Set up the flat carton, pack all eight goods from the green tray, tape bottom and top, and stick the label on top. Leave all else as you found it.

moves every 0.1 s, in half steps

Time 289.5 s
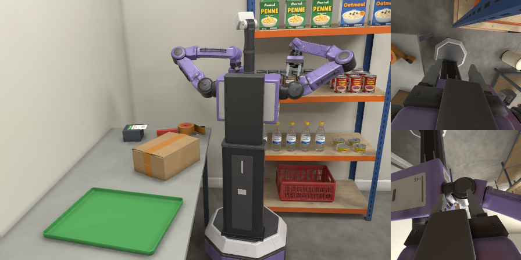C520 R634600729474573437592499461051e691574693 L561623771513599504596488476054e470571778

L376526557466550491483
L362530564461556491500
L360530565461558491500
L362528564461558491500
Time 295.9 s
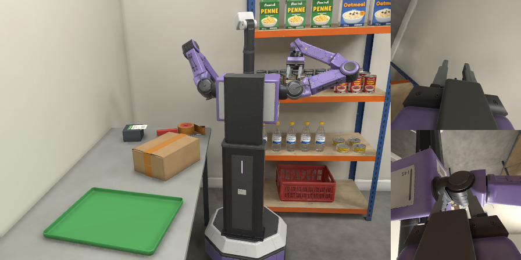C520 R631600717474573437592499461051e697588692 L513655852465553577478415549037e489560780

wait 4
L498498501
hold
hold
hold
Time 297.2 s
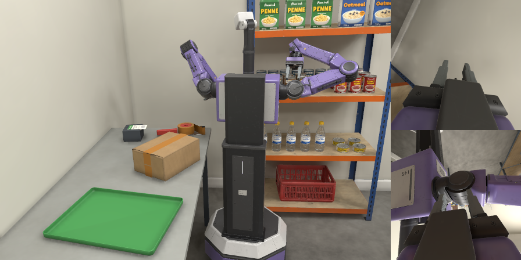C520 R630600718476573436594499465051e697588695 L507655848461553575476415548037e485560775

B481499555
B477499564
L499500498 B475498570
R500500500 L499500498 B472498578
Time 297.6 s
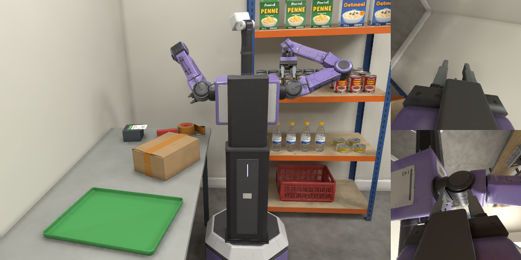C520 R624600720488573433598499481051e694588709 L480655827449553568469415543037e471560752

B471498582
B470498583
R500500500 L499500498 B470498583
B471498581
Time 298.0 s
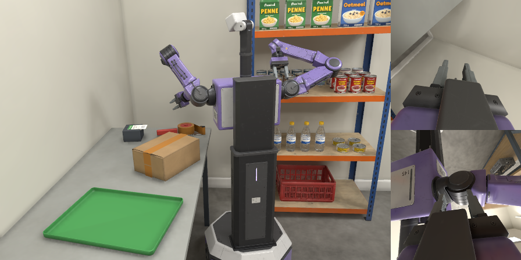C520 R615600721504573432600499504051e686588727 L450655792435553555460415534037e460560717

B473498576
B475498570
L501500502 B478498562
B481499551
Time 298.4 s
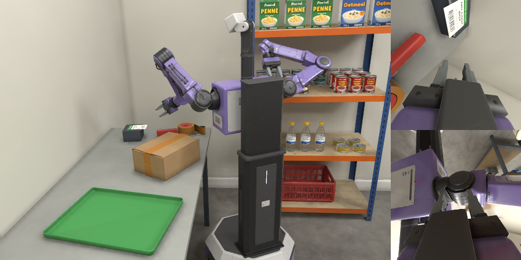C520 R608600721517573434597499524051e676588740 L432655757426553541453415526037e456560686

R503500501 B486499540
R503500501 L502500504 B490499527
B495499515
L503500505
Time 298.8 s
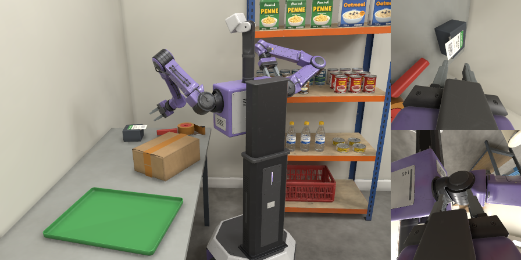C520 R605600720523573436595499533051e671588745 L427655742422553534451415521037e457560672

hold
L502500504
hold
hold
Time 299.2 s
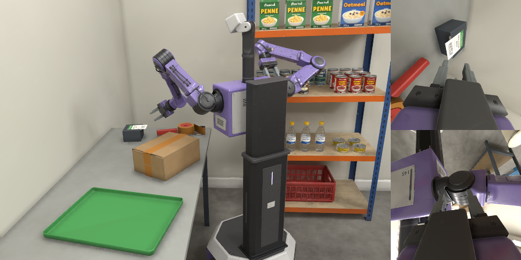C520 R605600720523573436595499532051e671588745 L427655742422553534452415522037e457560673

L480532506509498520500 B500500500
L463566515516498539500e495570614
L449594523523498556500e493616653
L449596527525502555500e493640642
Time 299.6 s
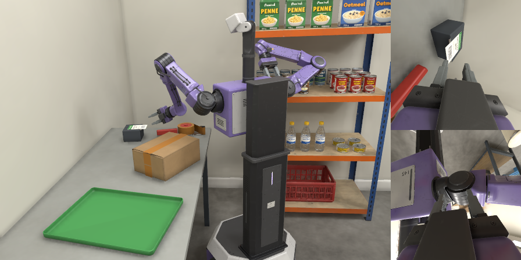C520 R605600720523573436595499532051e671588745 L422663744414536536467407515037e456569687

L450572524519502540500e497614597
L452542521511502521500e496570548
L456516519e493532513
L461508516
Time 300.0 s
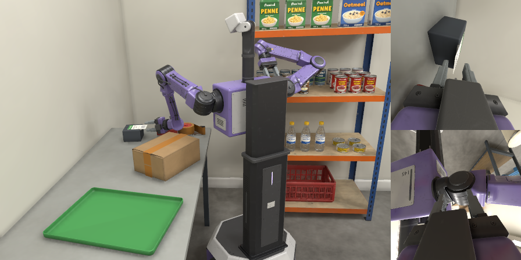C520 R605600720523573436595499533051e671588745 L414672748409517538484402507037e456584700

L468506512
L477504508500500500463
L487502505
hold
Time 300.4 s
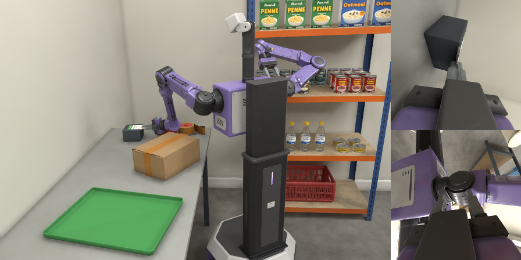C520 R605600720523573436595499532051e671588745 L410673750409517539484401506003e455585700

hold
L496504502
L498500501
L498492501495502498500
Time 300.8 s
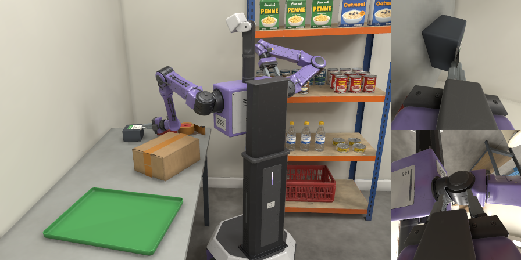C520 R605600720523573436595499532051e671588745 L409672750409516539485401505000e455585700

L501480502
L503466501
L512456501e505464479
L518446500e507456476
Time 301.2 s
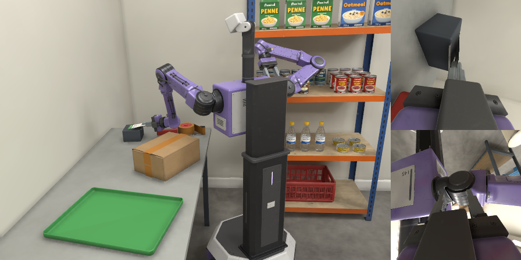C520 R605600720523573436595499532051e671588745 L410668750410517539484402507000e456580698

L529436498e512450471
L533430498e517444473
L527448499e514460479
hold
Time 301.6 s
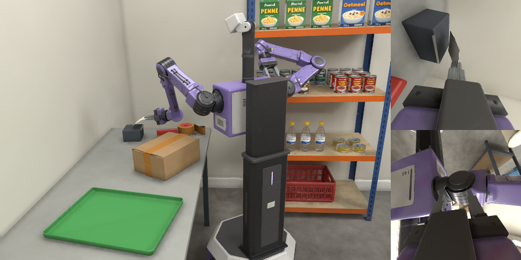C520 R605600720523573436595499533051e671588745 L415657750410517539484402507000e458572693

L503492501
hold
hold
L540472486504484498500
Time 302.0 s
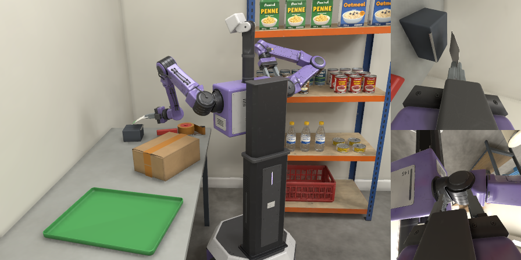C520 R605600720523573436595499532051e671588745 L415656750410517539484402507000e459571692

L582442470507470496500
L616418459510458497500
L627414453511456499500e589436510
L628416451513456502500
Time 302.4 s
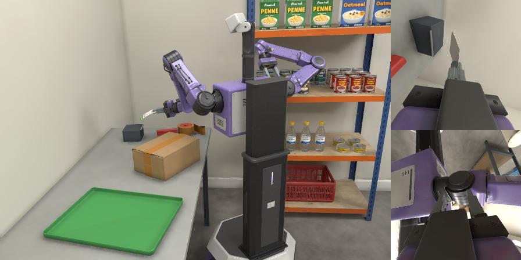C520 R605600720523573436595499533051e671588745 L431645744404518522482402499000e469563693

L625420450514458506500
L619430451513452500500
L613440454511444490500
L601456460508440477500
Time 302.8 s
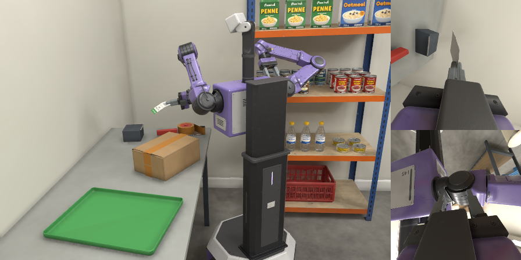C520 R605600720523573436595499533051e671588745 L451633736402517497483402486000e489553694

L583468469506444472500
L555482480503460476500
L531490490503476485500e509496495
hold
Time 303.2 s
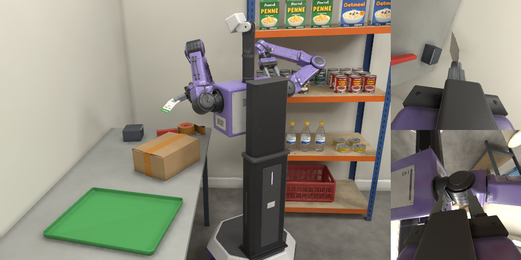C520 R605600720523573436595499533051e671588745 L463628732409531473475406479000e496550691

hold
L500500500500498500500
hold
hold
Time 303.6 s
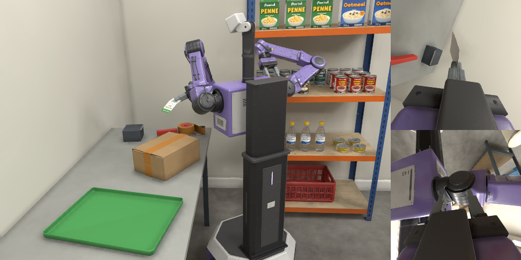C520 R605600720523573436595499532051e671588745 L463628732410532471474406478000e496551692

hold
B493500504
B480500511
B464499519
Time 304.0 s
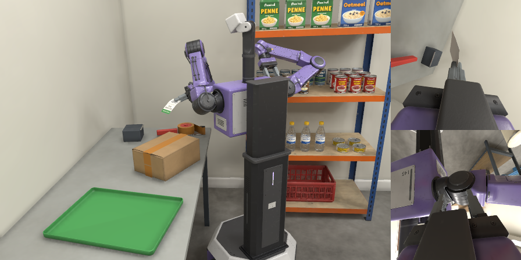C520 R605601719524573435594499534051e671588744 L463629729410532470474406478000e497551688

B452499525
L502496487 B442499530
B436498533
B433498537
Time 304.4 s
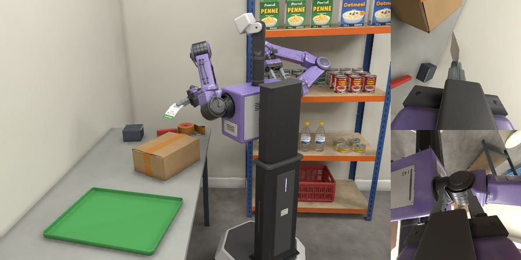C520 R611600702529573438591499541051e675588733 L468628700413532463477406475000e505551663

B435498536
B440498532
B449499528
B460499521
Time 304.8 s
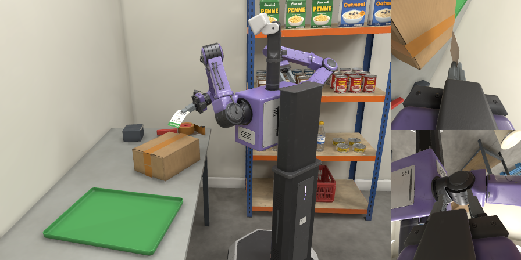C520 R619600683534573441587499550051e679588721 L477628668416532455479406473000e516551635

B475500513
L498502508 B489500507
hold
hold
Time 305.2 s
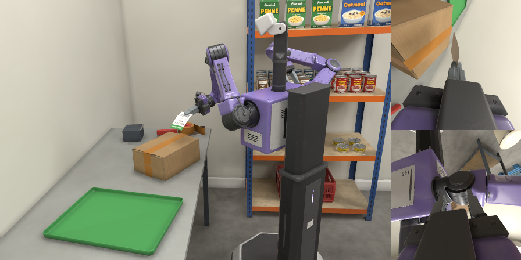C520 R622600679535573442586499552051e680588718 L480628660417532453480406472000e520551628

hold
hold
hold
hold
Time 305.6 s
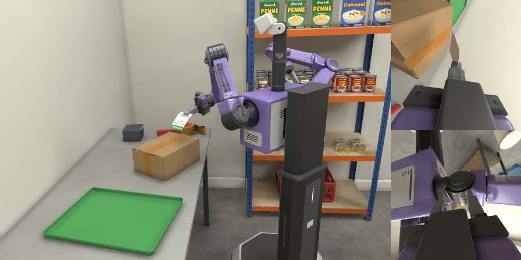C520 R621600679536573442586499552051e680588718 L480628661418532453480406473000e520551629

hold
L497528490
L496556480
L494582472
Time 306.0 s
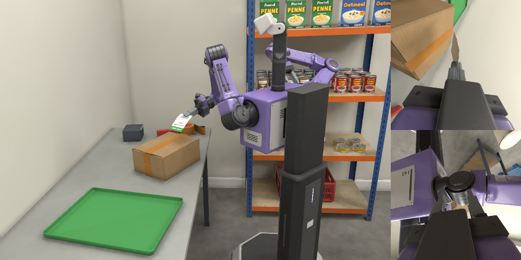C520 R621600679536573442586499552051e680588718 L479632660418531453480406473000e519552630

L492586472
L498580483
L502570495e483540541
L507562505
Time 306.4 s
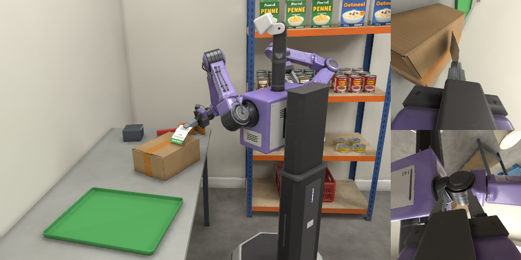C520 R621600679536573442586499552051e680588718 L479646656418531453480406473000e517558637

L507558510
L508548511
L507540510
L506526506
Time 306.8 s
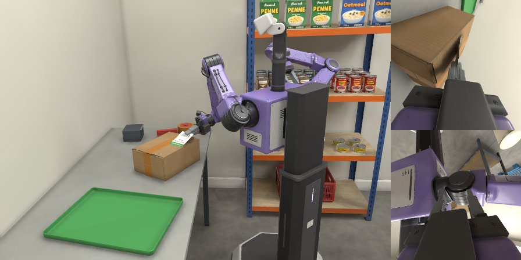C520 R621600680536573442586499552051e680588718 L480655658418531453480406473000e516564644

L504518503499500498514
hold
hold
L501504502502500499500
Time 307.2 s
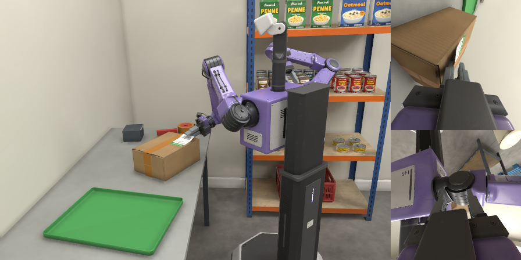C520 R621600679536573442586499552051e680588718 L480656658418531452480406474013e516566645

hold
L503496505
L506490508
L515490519
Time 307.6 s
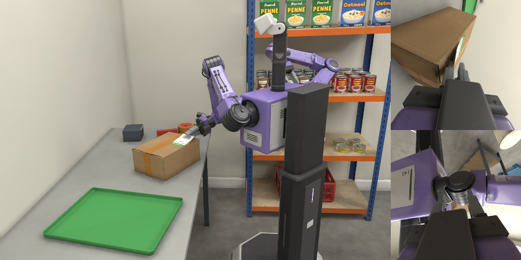C520 R621600679536573442586499552051e680588718 L480656658418531453480406473014e517565645

L523492531
L530494539e509512513
L531492542501500497500e504512512
L528484540505500488500
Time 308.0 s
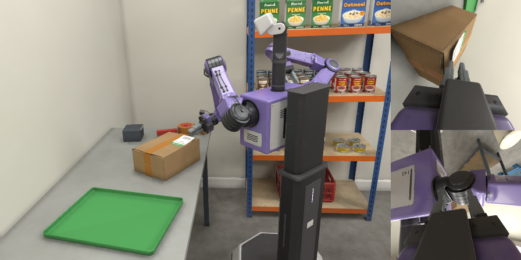C520 R621600679536573442586499552051e680588718 L485655664418532453479406473014e519566646

L521470532507502476500
L509458518514504466500
L500454500514504459500
L492464489515504460500
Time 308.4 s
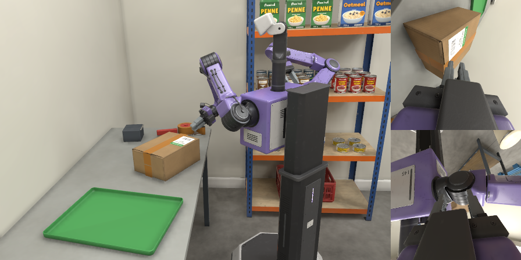C520 R621600680536573442586499552051e680588718 L488649668424548456463413468014e512561638

L487476484513504464500
L492490489507504476500
hold
hold
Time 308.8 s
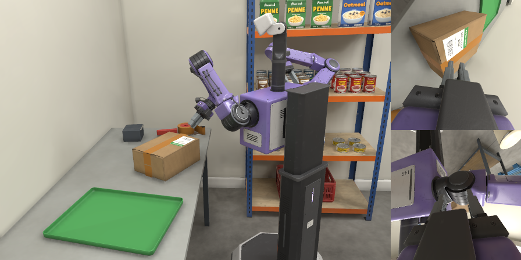C520 R621600679536573442586499552051e680588718 L486646666433563461448422464014e502557627

L500498500
hold
L495502496502500499486
L483518480503500489500
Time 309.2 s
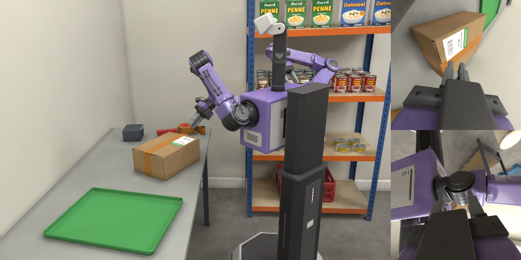C520 R621600679536573442586499552051e680588718 L486645666433563461448422464003e502557626

L468536460508500480500
L458550446510502472500e408530420
L457556444512502471500e406538412
L470552460507502478500
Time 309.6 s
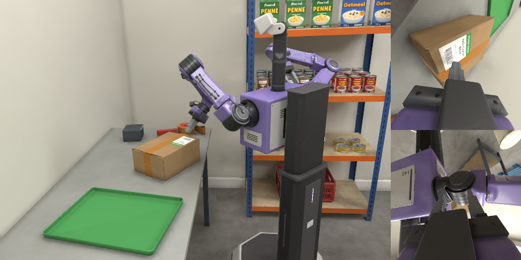C520 R621600679536573442586499552051e680588718 L480653659442573465438432461000e489561615

L486546478
L500534496
L503524501
hold
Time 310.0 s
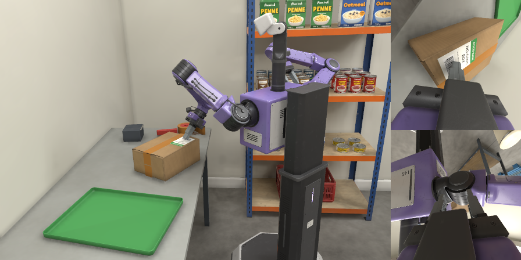C520 R621600680536573442586499552051e680588718 L478659656445576466435435461000e485565614

L499508498502500499500
L494494492
L486480482
L473478467
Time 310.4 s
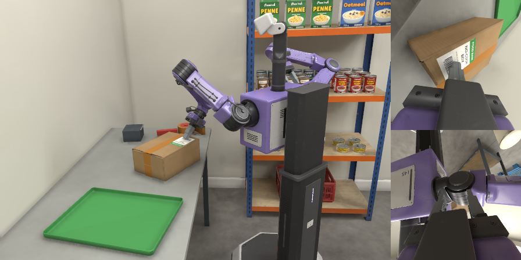C520 R621600680536573442586499552051e680588718 L477658655445576466435435460000e484564612

L468484456
L472504460e479510457
L483518477
L493524490
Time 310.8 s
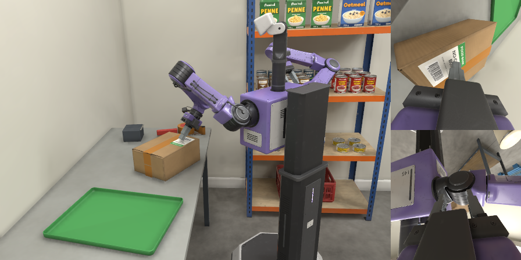C520 R621600679536573442586499552051e680588718 L473657649445577467434436460000e481565604

L497520499
L500512500
L499506498
L494492489
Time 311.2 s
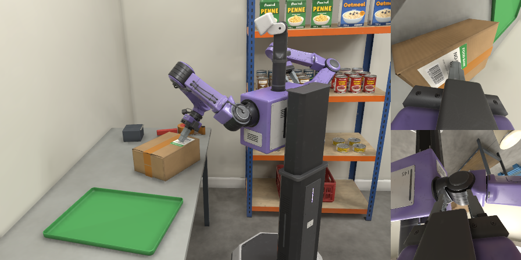C520 R621600679536573442586499552051e680588718 L472659649444576467435435460000e481566605

L485480481
L474478464
L468486456
L473504462e485516454
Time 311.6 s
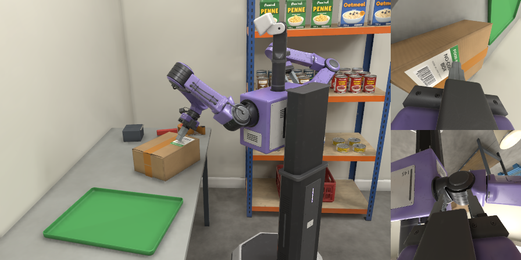C520 R621600679536573442586499552051e680588718 L469656644445577467435436460000e480565597

L483518477
L494524492
L497520499
L500512500
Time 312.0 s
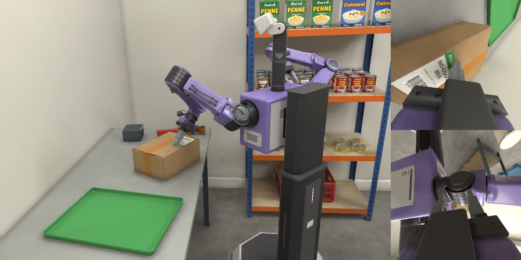C520 R621600679536573442586499552051e680588718 L467659641445576466435435460000e478568594

hold
hold
hold
L502476499
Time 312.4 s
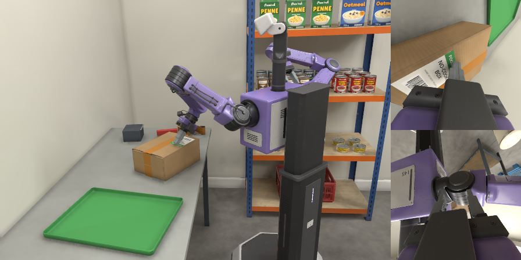C520 R621600679536573442586499552051e680588718 L467659641444576466435435460000e478568595

L502442499
L506410494e529466448
L514396488e535464443
L527390479e539464436
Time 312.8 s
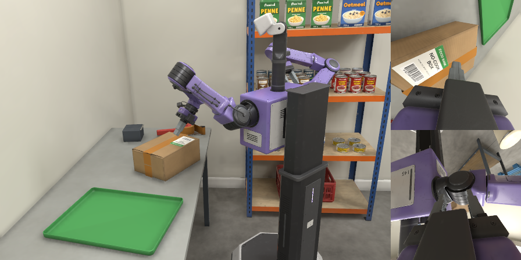C520 R621600679536573442586499552051e680588718 L467647641445577467434436460000e482563588

L537386471500500500540e534476432
L544388468498500501540e526490430
L543396466498500501540e509510436
L532424474498500501540e500516457
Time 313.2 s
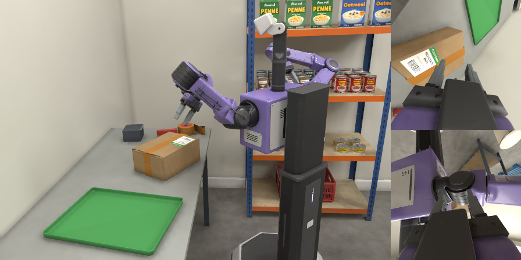C520 R621600679536573442586499552051e680588718 L475626635445577467434436460064e487561575

L518456486497500499540e492514477
L506484494497498499516
hold
hold
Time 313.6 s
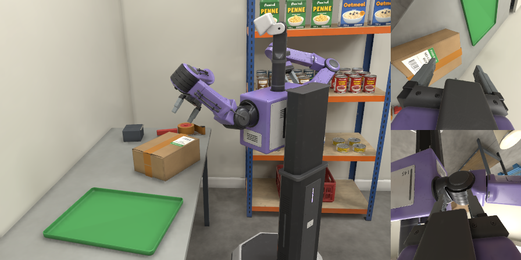C520 R621600680536573442586499552051e680588718 L476622634445577467434436460094e486563572

hold
hold
hold
hold
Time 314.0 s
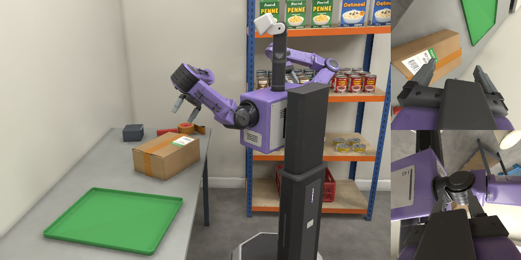C520 R621600679536573442586499552051e680588718 L476622634445577466434436460094e486563573

hold
hold
hold
hold
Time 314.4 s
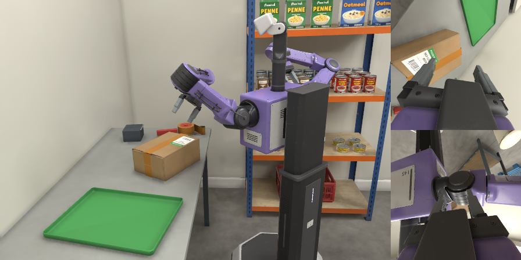C520 R621600679536573442586499552051e680588718 L476622634445577466434436460094e486563573

done
